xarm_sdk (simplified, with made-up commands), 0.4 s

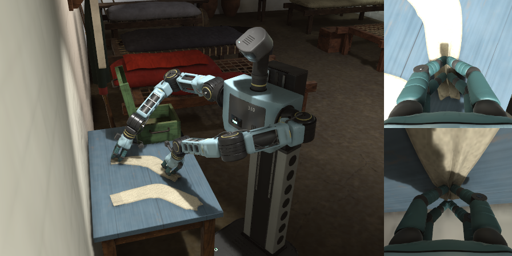R 460 -518 26, 41 -28 -86, 58 82 1, 0, tips 18 -6 132, 19 11 132, -19 5 133, -19 -5 133. L 324 -262 25, -2 -50 -87, -100 5 -1, 0, tips 19 2 131, 19 -6 133, -19 -9 132, -19 5 132. Base. Camera 1121 873 1013, -56 -68 -48, -77 64 0
right.set_servo_cartesian([460.2, -517.7, 25.5, 179.5, 30.2, 144.5])
right.set_gripper_position(0)
right.move_thumb(18.2, -5.6, 131.6)
right.move_index(18.6, 10.7, 132.3)
right.move_middle(-18.6, 4.5, 132.6)
right.move_ring(-18.6, -4.6, 132.6)
left.set_servo_cartesian([324.0, -261.8, 25.5, -179.6, -30.0, -93.1])
left.set_gripper_position(0)
left.move_thumb(18.6, 2.3, 131.5)
left.move_index(18.6, -6.4, 133.5)
left.move_middle(-18.6, -9.3, 132.2)
left.move_ring(-18.6, 5.5, 131.9)
base.move(0.0, 0.0, 0.0)

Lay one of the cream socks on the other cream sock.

right.set_servo_cartesian([460.2, -516.6, 57.3, 179.7, 30.2, 144.6])
right.move_thumb(19.0, 23.9, 110.9)
right.move_index(18.6, -33.6, 97.6)
right.move_middle(-18.6, -38.3, 94.9)
right.move_ring(-18.6, 38.3, 94.9)
left.set_servo_cartesian([324.4, -261.4, 49.3, -180.3, -29.8, -92.3])
left.move_thumb(18.6, -27.0, 110.5)
left.move_index(18.6, 38.4, 95.5)
left.move_middle(-18.6, 32.2, 98.5)
left.move_ring(-18.6, -34.2, 98.0)
base.move(-0.1, 0.1, 0.0)
